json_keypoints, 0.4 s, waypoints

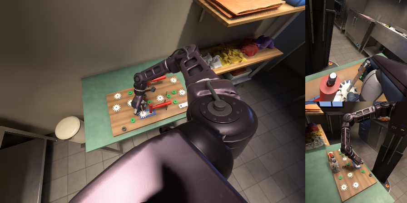R 351 -165 88, -31 -8 -95, -25 97 0, 32, tips 12 8 92, 13 70 92, 5 36 62, -8 34 55, -18 33 50. Base. Head -39 62. Camera 101 -44 711, 37 -30 -88, -64 -77 0
{"arm": {"points": [387.8, -155.7, 201.9, 357.1, -190.5, 88.1, 344.2, -139.6, 88.1], "thumb": [12.4, 8.1, 91.7], "index": [12.5, 70.1, 92.0], "middle": [5.1, 36.3, 62.2], "ring": [-8.0, 34.2, 55.5], "little": [-17.8, 32.6, 49.9]}, "base": [0.0, 0.0, 0.000], "head": [-0.688, 1.075]}

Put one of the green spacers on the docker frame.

{"arm": {"points": [394.5, -100.1, 247.9, 370.2, -141.2, 134.7, 347.4, -93.8, 134.6], "thumb": [11.9, 8.5, 91.7], "index": [12.4, 70.2, 92.0], "middle": [5.1, 36.3, 61.7], "ring": [-8.0, 34.3, 55.1], "little": [-17.8, 32.6, 49.7]}, "base": [0.0, 0.1, 0.000]}
